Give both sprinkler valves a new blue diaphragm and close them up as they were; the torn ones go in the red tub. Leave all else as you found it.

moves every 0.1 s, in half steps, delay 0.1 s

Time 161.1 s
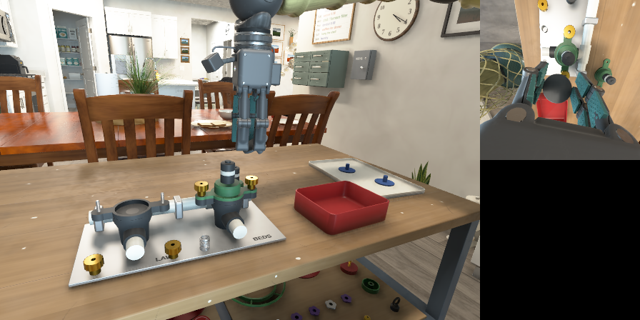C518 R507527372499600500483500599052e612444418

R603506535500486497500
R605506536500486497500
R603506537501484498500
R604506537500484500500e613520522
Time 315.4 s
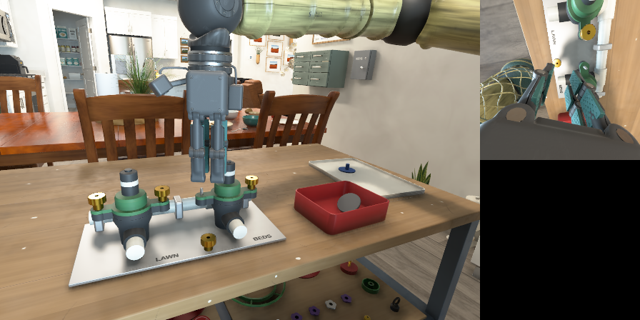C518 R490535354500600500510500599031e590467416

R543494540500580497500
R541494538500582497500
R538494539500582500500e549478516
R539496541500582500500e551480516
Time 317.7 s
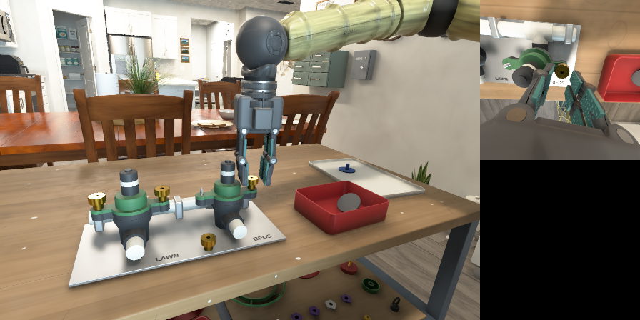C518 R508545373500600500599500516031e613461425

hold
R500498500500500500485
hold
hold
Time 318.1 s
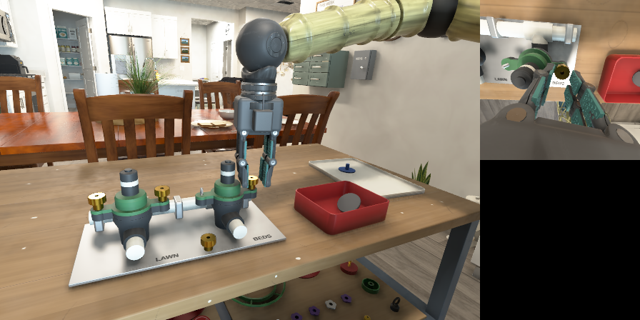C518 R508546373500600500599500516025e613461425

hold
hold
hold
R506500502500458500500
R510500503500414500500e510526510
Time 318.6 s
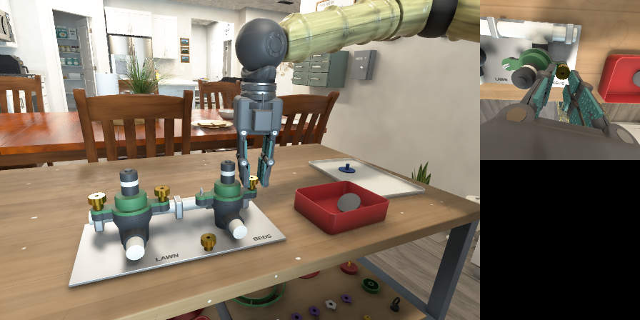C518 R508546373500600500598500520024e613461425

R512500507500398500500e513532513
R511500509500396500500
R508500509500396500500
R507500511500400500500
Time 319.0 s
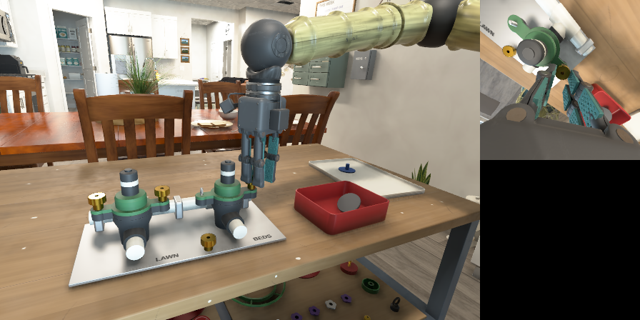C518 R511546374500600500557500582024e615466428

R504500511500400500500e511522509
R501500511500400500500e507526508
R498500512500400500500e505524507
R497500510500400500500e502520504
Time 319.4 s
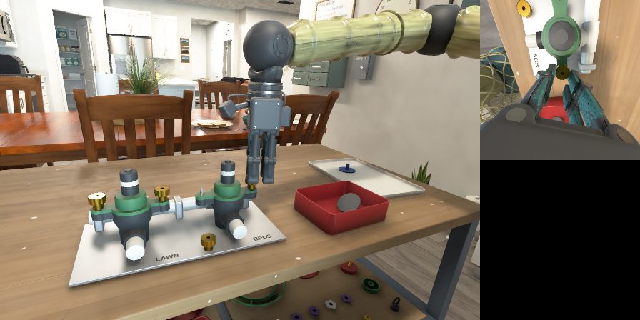C518 R511546377500600500487500599024e618471430

R495500509500400500500e502518504
R492500509500400500500e497518503
R491500505500400500500e497518503
R489500504500400500500e496516502
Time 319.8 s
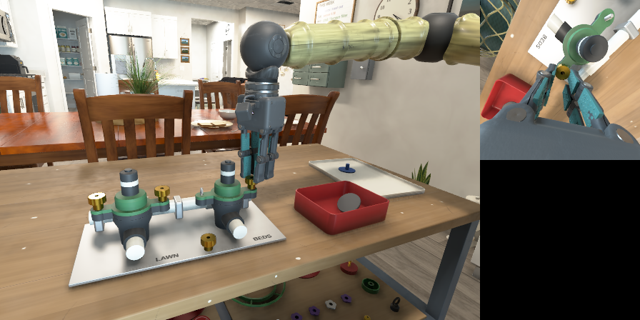C518 R510546379500600500423500564024e618475430

R489500501500400500500e490518500
R489500501500398500500
R488500498500396500504
R488500496500396500500
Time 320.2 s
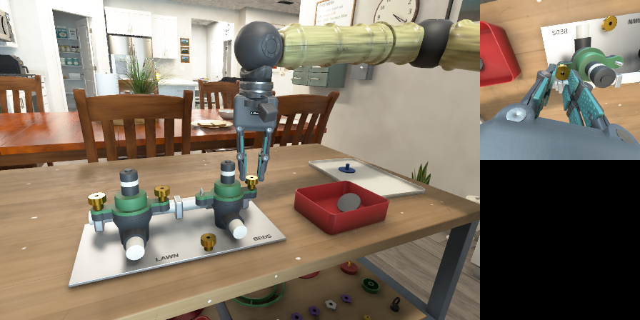C518 R507546380500600500400500494023e616478430

R491500495500408500510e488516498
R495500496500444500508
R501500498500490500500
R506498502500546500500
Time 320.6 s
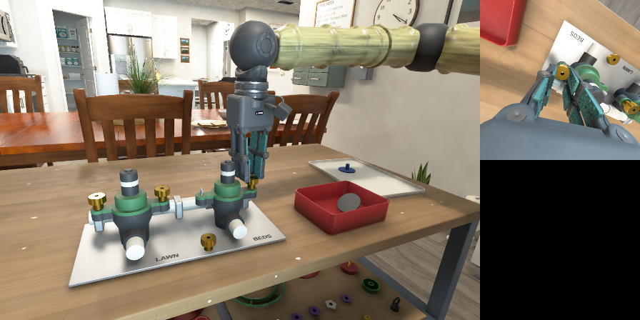C518 R506546379500600500417500444028e614481430

R510496503500586500500
R512496502500602500500e512486502
R513498500500604500500e512488502
R513500497500604500500e512486502
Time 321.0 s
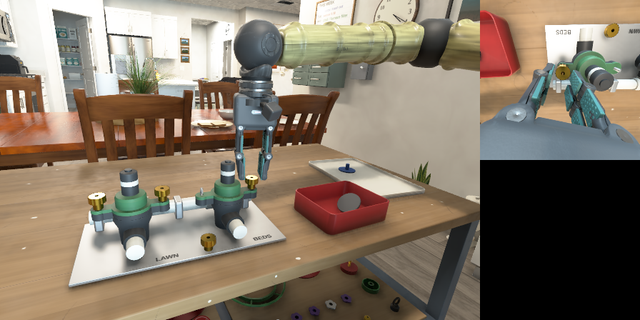C518 R508545380500600500400500502031e616478430

R512500494500602500500e510484500
R511500493500600500500e504486498
R509500492500600500500e504484498
R508500491500600500500e504482498
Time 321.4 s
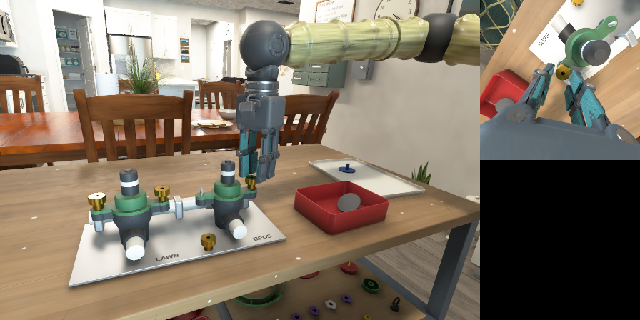C518 R510545379500600500429500570031e618475430

R506498487500600500500e497480495
R503498487500598500500e497480495
R500500487500598500500e497478495
R500500487500600500500e491482492
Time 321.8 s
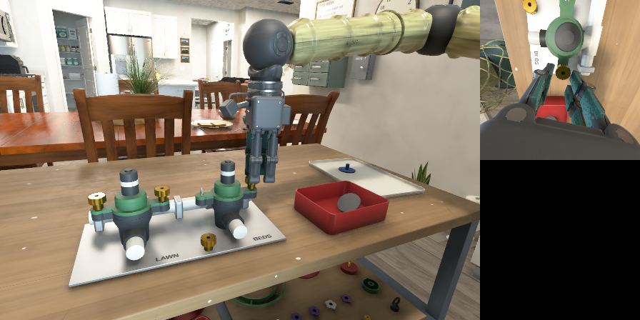C518 R511545376500600500495500600031e618471430

R497498487500600500500e491480492
R494500488500602500500e488478490
R492500488500602500500e486476489
R489500491500604500500e488478490
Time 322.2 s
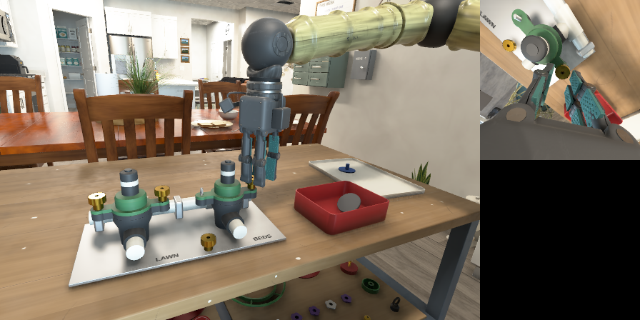C518 R511545374500600500565500576031e616466428

R488502496500604500500e486478489
R491504495500586500488e489482491
R495502496500546500500
R500498500500498500500
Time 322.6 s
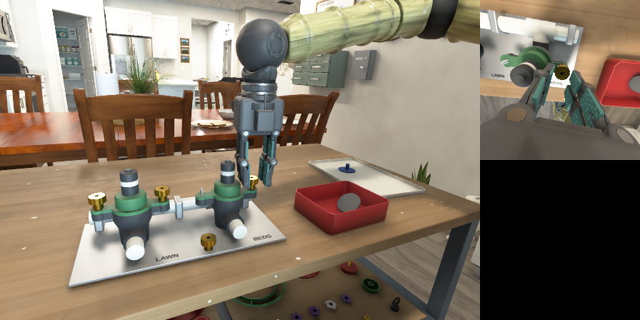C518 R508546373500600500598500519025e613462426

R507498503500444500500
R512498504500408500500
R512498507500396500500e516526513
R511498509500396500500e511532512
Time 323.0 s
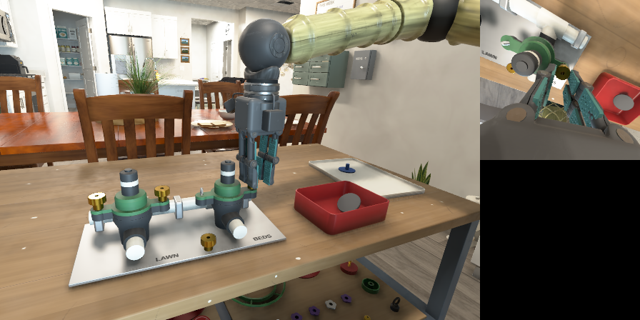C518 R510546373500600500580500560025e614463426

R507498511500398500500
R506498512500398500500
R503498513500400500500
R501498511500400500500e503522505
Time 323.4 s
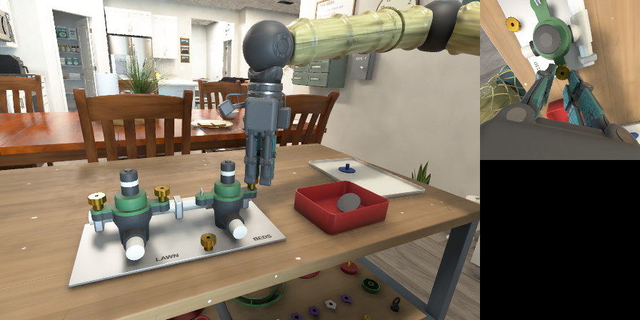C518 R511546376500600500516500599025e617469429

R498498512500400500500e505524507
R495498509500400500500e503520505
R492498509500400500500e497520503
R492498507500400500500
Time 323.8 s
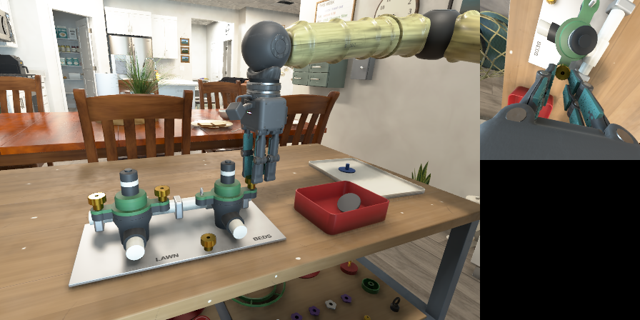C518 R511546379500600500445500584025e618473430

R491498505500402500500
R489498504500400500500
R489498501499398502500e490522500
R488498498499396502500e492524501
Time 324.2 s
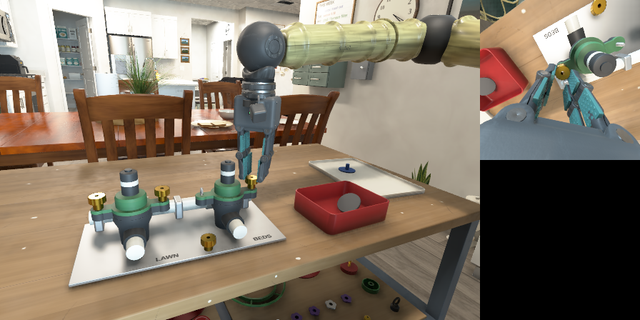C518 R509546380500600501403500524025e617476430

R488498496500396500500e490518500
R489498494500396500500
R492498494500422500500
R498498496498462499500
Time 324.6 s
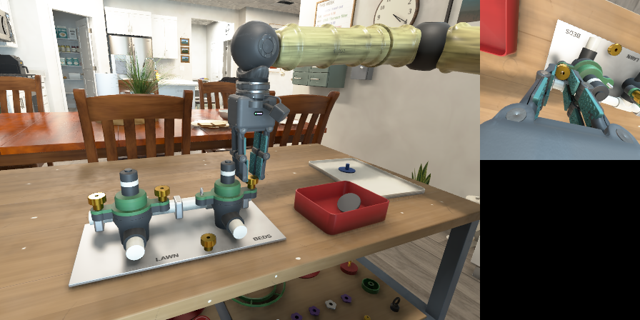C518 R506546380500600501412500452025e615480430

hold
hold
R501500498500500500500
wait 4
R500500500500500500500
hold
hold
hold
R501500498500498500510
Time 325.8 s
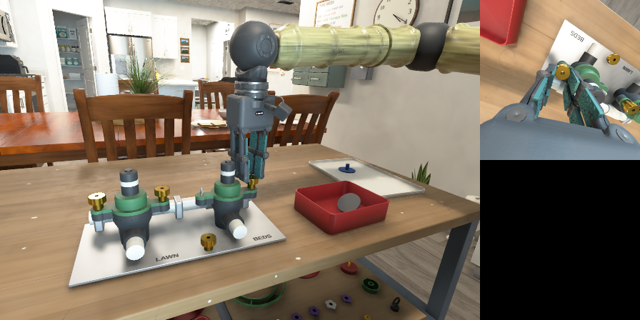C518 R505546380500600500417500444025e614480430

R501498498500504500506
R507496501500540500500
R510496503500580500500
R513498503500600500500e512488502
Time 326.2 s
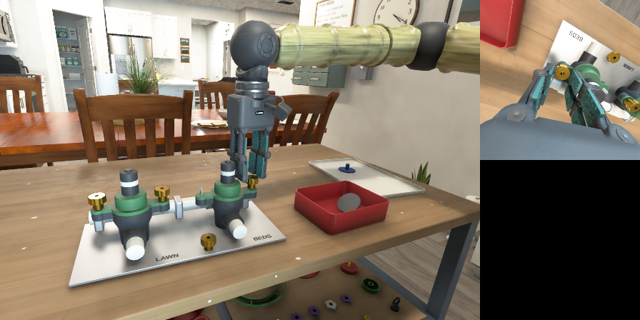C518 R506545380500600500412500453031e614479430

R513500500500604500500e513490503
R513500497500604500500e512486502
R512498494500602500500e506486499
R511498493500600500500
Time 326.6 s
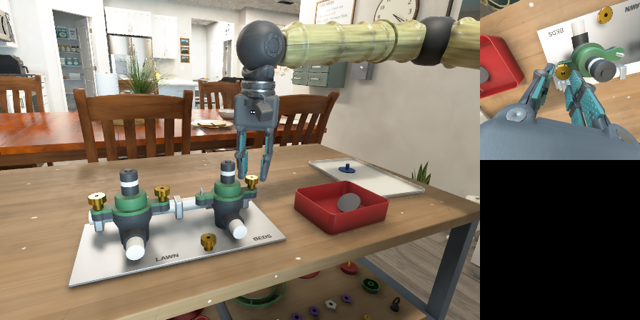C518 R509545380500600500404500527031e617476430

R509500492500600500500
R508500491500598500500
R506500487500600500500e498484496
R503498487500600500500e500486497
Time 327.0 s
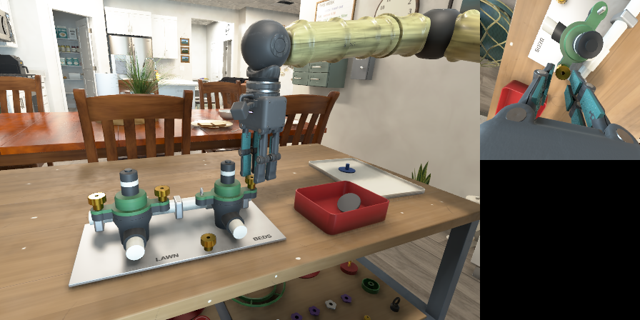C518 R511545378500600500448500585031e618472430

R502500488500598500500
R500500487500598500500
R497500487500600500500
R494498488500602500500e489480491
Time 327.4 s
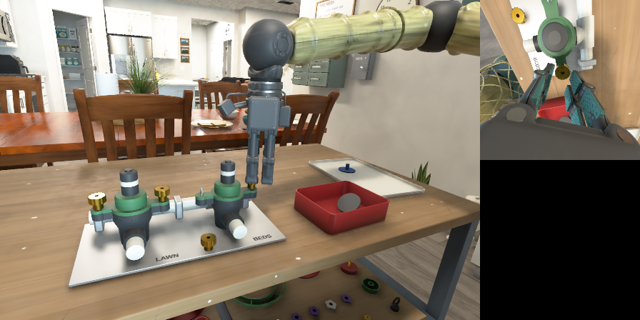C518 R511545376500600500519500598031e617468429

R492498488500602500500e491480492
R490500490500602500500e488478490
R488502493500604500500e486478489
R489504494500592500488e488482490
